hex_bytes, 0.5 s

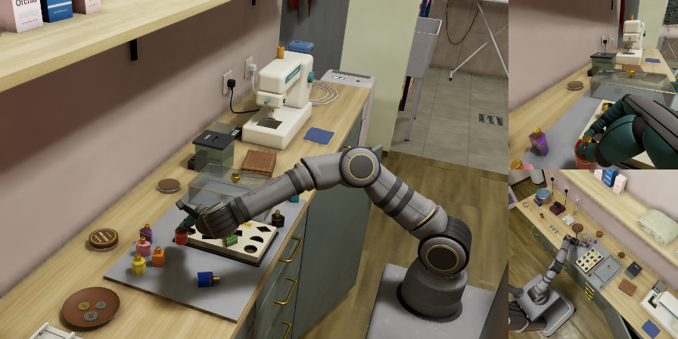R -135 744 1044, -68 70 23, 32 0 95, 1, tips 13 29 104, 13 50 106, 6 36 57. Base. Camera 845, 3 48 88, 100 -6 0

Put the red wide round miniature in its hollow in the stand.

57E9B638D800800800FFF80080080080080080080180E7F8800800800
